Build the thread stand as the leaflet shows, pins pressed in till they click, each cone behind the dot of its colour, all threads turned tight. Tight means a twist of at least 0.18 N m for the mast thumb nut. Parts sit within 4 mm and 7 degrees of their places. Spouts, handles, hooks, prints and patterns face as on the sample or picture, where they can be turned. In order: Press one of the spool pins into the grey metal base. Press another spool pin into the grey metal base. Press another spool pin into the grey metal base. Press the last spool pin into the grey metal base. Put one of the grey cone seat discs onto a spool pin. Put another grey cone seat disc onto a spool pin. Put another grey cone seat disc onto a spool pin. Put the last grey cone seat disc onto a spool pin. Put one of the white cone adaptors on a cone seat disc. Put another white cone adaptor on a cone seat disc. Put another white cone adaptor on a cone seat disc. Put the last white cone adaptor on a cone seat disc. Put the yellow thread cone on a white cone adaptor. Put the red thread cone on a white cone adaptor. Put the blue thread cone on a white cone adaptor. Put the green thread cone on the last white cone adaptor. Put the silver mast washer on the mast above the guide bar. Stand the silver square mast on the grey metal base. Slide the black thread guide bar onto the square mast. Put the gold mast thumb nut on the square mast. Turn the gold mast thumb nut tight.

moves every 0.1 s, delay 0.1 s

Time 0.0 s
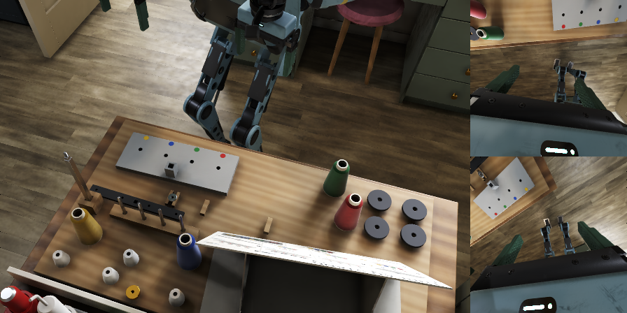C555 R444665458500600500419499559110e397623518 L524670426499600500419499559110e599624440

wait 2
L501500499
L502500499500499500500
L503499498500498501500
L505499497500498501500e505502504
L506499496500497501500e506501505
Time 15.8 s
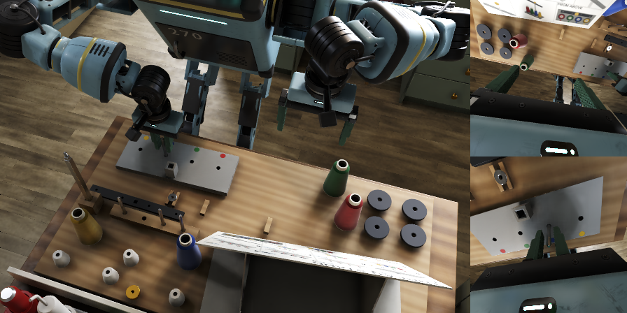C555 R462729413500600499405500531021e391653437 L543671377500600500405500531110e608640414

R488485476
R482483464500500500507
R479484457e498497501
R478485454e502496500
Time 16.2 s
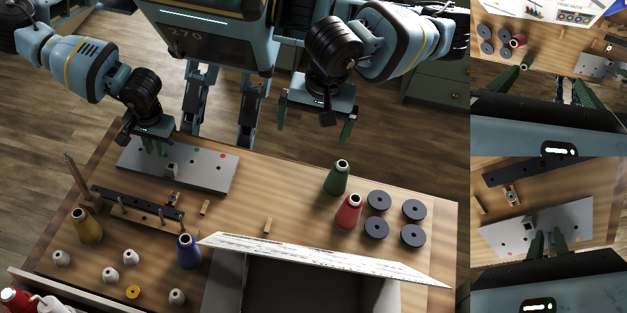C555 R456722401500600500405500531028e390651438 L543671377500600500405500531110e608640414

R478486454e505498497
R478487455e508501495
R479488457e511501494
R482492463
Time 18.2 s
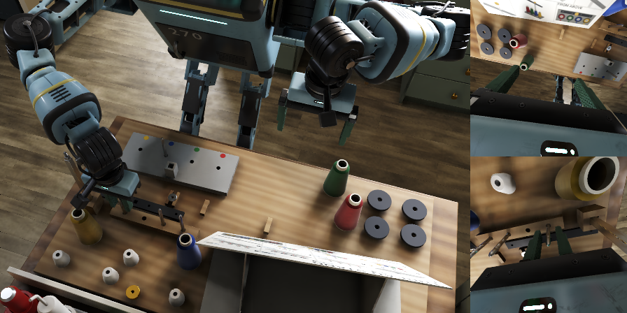C555 R441730371500600500405500531028e397660433 L543671377500600500405500531110e608640414

R500500500500500500472
hold
hold
hold
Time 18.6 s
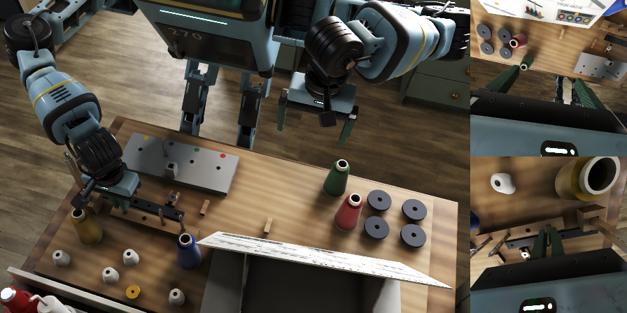C555 R441730371500600500405500531007e397660433 L543671377500600500405500531110e608640414

hold
hold
R500493500
R500485502
R501481510
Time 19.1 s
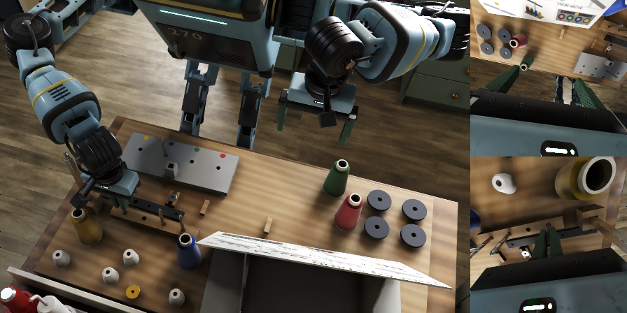C555 R441726371500600500405500531007e396659433 L543671376500600500405500531110e608640414

R502483521
R502487532e479485513
R502493542e475486516
R503497547e475489516
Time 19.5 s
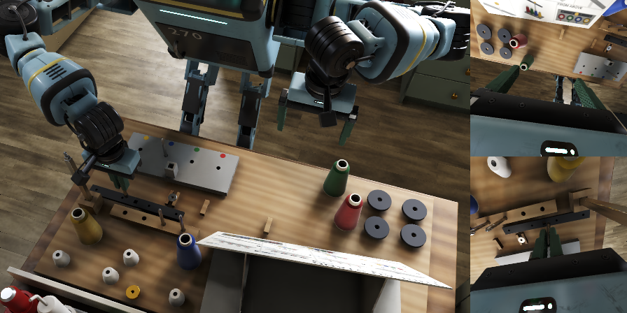C555 R442721384500600499405500531007e388653439 L543671377500600500405500531110e608640414

R503498547
R503498547
R503498547
R503499544
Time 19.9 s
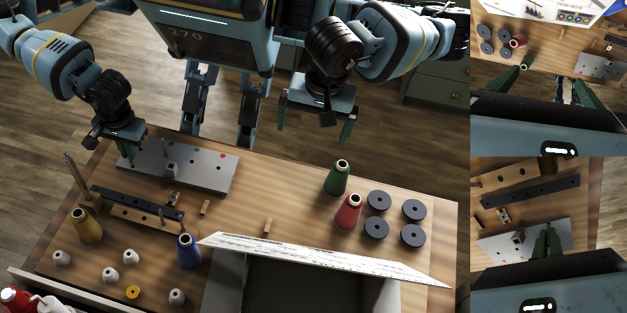C555 R444720405500600499405500531007e379650445 L543671377500600500405500531110e608641414

R503501538e489496510
R502505526e494496506
R501507516
R501505507
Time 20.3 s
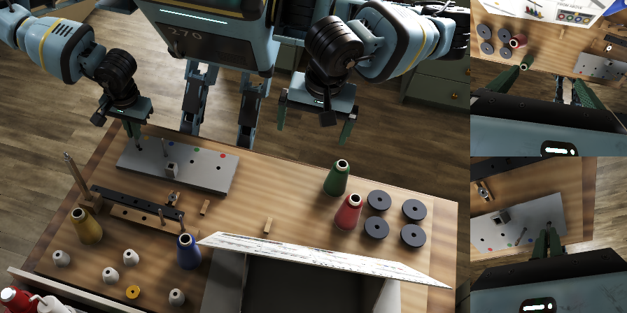C555 R445721418500600500405500531007e376649449 L543671377500600500405500531110e608640414

hold
hold
hold
R500505500
R500510500
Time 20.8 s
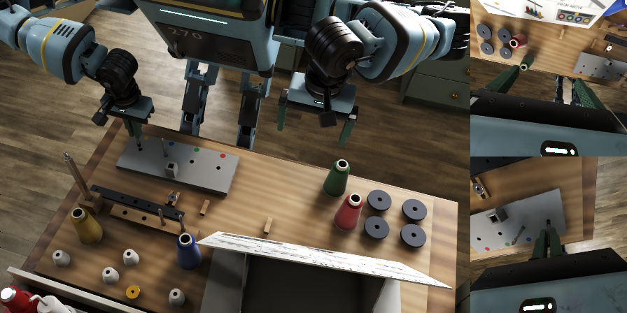C555 R445722418500600500405500531007e376650448 L543671377500600500405500531110e608640414

R500510500
R501509500
R500508500
R500508500
